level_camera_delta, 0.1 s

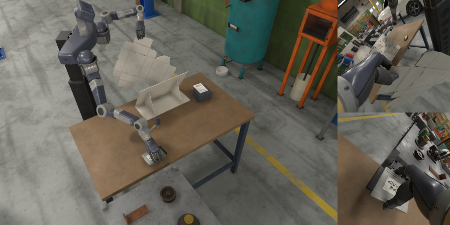R -138 1337 991, 0 100 0, 59 0 -81, 95, tips 14 -12 122, 21 98 126, 4 98 125, -12 98 122, -27 93 108. L -300 1054 2047, -1 99 -15, 2 15 99, 0, tips 15 -39 124, 21 -51 126, 5 -50 124, -13 -47 121, -27 -48 108. Base. Camera 2186, -3 69 72, 100 4 0

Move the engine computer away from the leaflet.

R500499501500500500485t498537502i500473501m500487500r500492500l500502499 L500500500500500500500t502465482i497524487m500507496r501503498l500500500 B500500500
